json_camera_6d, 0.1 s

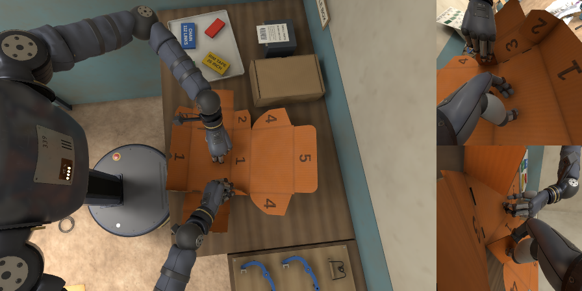R 38 151 831, 72 3 69, -16 -96 21, 0, tips 8 41 123, 20 54 126, 5 53 125, -10 43 56, -22 42 51. L -11 19 904, 2 22 98, -28 -93 22, 31, tips 14 -24 124, 23 -70 125, 6 -69 125, -10 -40 66, -22 -39 59. Base. Camera 902, 0 -23 -97
{"right": {"position": [0.038, 0.151, 0.831], "rotation": [-0.672, 0.265, 0.692, -0.160, -0.964, 0.214], "gripper": 0.000, "thumb": [0.008, 0.041, 0.123], "index": [0.020, 0.054, 0.126], "middle": [0.005, 0.053, 0.125], "ring": [-0.010, 0.043, 0.056], "little": [-0.022, 0.042, 0.051]}, "left": {"position": [-0.011, 0.019, 0.904], "rotation": [-0.959, 0.280, -0.047, -0.284, -0.934, 0.217], "gripper": 0.031, "thumb": [0.014, -0.024, 0.124], "index": [0.023, -0.070, 0.125], "middle": [0.006, -0.069, 0.125], "ring": [-0.010, -0.040, 0.066], "little": [-0.022, -0.039, 0.059]}, "base": [0.000, 0.000, 0.000]}

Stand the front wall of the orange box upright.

{"right": {"position": [0.035, 0.158, 0.846], "rotation": [-0.691, 0.271, 0.670, -0.160, -0.961, 0.224], "gripper": 0.000, "thumb": [0.019, 0.069, 0.111], "index": [0.020, 0.039, 0.119], "middle": [0.005, 0.041, 0.118], "ring": [-0.010, 0.042, 0.056], "little": [-0.021, 0.042, 0.051]}, "left": {"position": [-0.010, 0.019, 0.907], "rotation": [-0.959, 0.280, -0.049, -0.284, -0.935, 0.212], "gripper": 0.032, "thumb": [0.015, -0.024, 0.124], "index": [0.024, -0.072, 0.126], "middle": [0.006, -0.070, 0.125], "ring": [-0.010, -0.040, 0.066], "little": [-0.021, -0.039, 0.059]}, "base": [0.000, 0.000, 0.000]}
